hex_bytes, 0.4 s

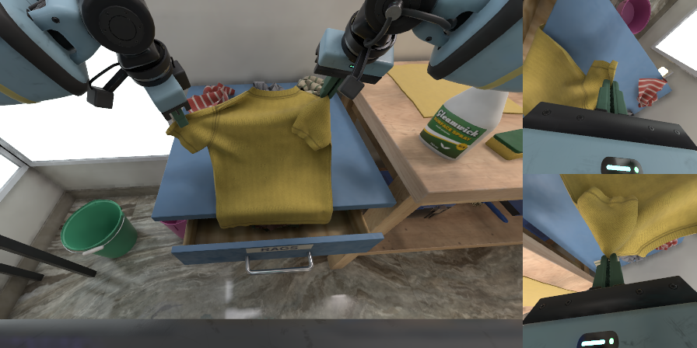R 139 229 401, -10 88 47, -99 -15 6, 3. L -171 268 358, -1 96 29, -56 -24 79, 3. Base. Head 0 52. Camera 568, 0 79 62, 100 0 0

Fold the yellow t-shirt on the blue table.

71A819A5C85473C7C5F3E7659119F87917CD814FFF800800800800800
